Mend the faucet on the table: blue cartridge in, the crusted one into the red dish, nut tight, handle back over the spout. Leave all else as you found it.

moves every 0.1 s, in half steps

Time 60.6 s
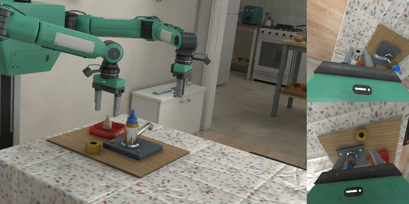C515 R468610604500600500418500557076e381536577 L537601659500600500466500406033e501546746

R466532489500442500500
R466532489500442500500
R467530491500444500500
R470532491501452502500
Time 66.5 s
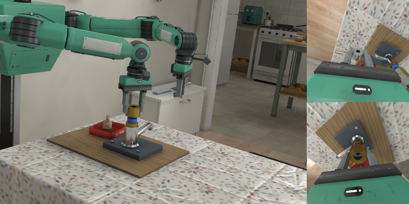C515 R491609612500600500415500447054e401543593 L537601659500600500466500406033e501545746

hold
hold
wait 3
R495498498
hold
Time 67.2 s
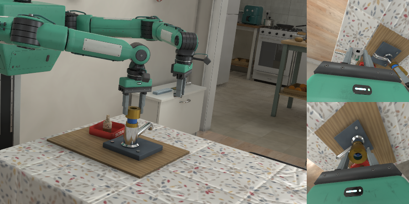C515 R491610612500600500415500447054e401544593 L537601659500600500466500406033e501545746

hold
hold
R497500499500496500500
R497504499500490500500
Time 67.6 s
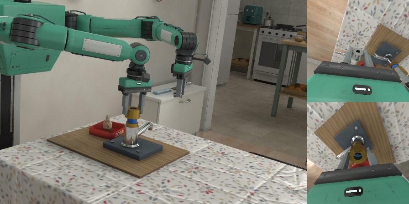C515 R491610612500600500416500446054e401544593 L537601659500600500466500406033e501545746

R498510501502482499500
R498514501502472499500
R497514499500468500500
R497512499500466500500
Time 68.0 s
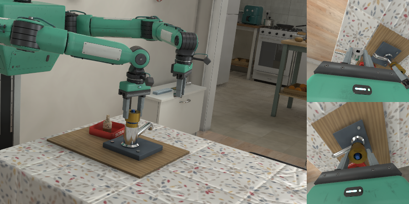C515 R491614612500600500427500431054e401546593 L537601659500600500466500406033e501545746

R497508499499464498500
R497504502499466498500
R497502502500470500500
R497502499500470500500
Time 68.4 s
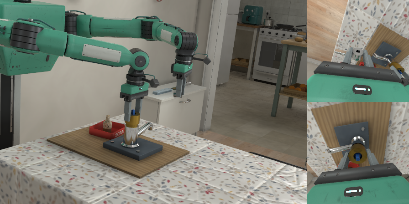C515 R491615612500600500447500415054e401548592 L537601659500600500466500406033e501545746

R497500499500472500500
R497498499500474500500
R497498499500478500500
R496498500500482500500
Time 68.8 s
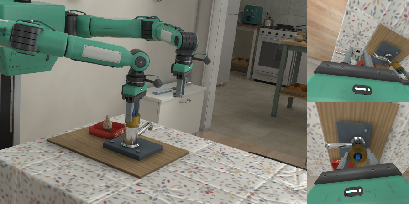C515 R491616612500600500465500406054e401549592 L537601659500600500466500406033e501545746

hold
R497498499
hold
hold
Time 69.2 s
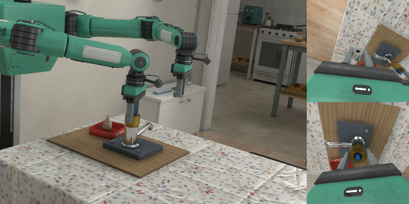C515 R491616612500600500469500405054e401549592 L537601659500600500466500406033e501545746

R497502502
R497504502499506498500
R497504499500546500500e507496508
R497500499500588500500
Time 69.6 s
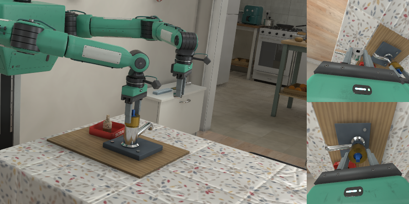C515 R491617612500600500448500415054e401548593 L537601659500600500466500406033e501545746

R497500499500608500500
R497500499500612500500
R497500499500610500500
R497500499500610500500
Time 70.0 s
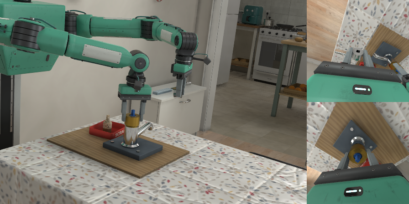C515 R491617612500600500402500482054e401547593 L537601659500600500466500406033e501545746

R497500499500612500500
R496500497500612500500
R496500497500610500500
R496500497500612500500e507492508
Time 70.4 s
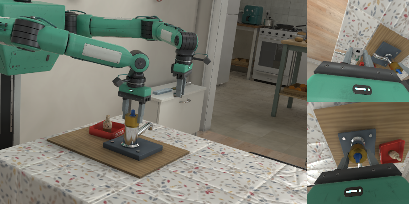C515 R491617612500600500421500561054e401546593 L537601659500600500466500406033e501545746

R496500497500612500500
R496500497500612500500
R495500498500610500500
R495500498500610500500
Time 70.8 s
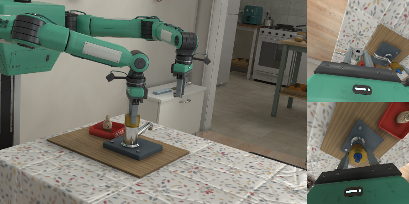C515 R491617612501600500493500600054e402543594 L537601659500600500466500406033e501545746

R495500498500612500500
R495500498501612502500
R495500498501612502500e509492511
R495500498500612500500
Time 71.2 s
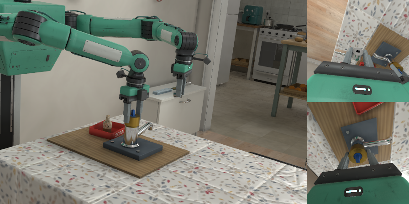C515 R491617612500600500571500571054e402540595 L537601659500600500466500406033e501545746

R495500498500610500500
R495500498500610500500
R497500499500612500500
R497500499500612500500
